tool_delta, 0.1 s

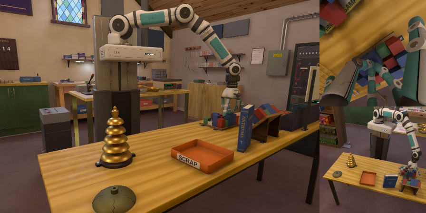R 419 246 1114, 1 100 0, -60 0 80, 0, tips 0 -7 143, 106 -35 135, 6 3 143, -5 2 143, -104 -34 137. Camera 1055, 0 19 98, 100 -2 0

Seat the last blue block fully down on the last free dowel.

R502503506499501500500t500505497i494502505m495499499r505499499l506502504
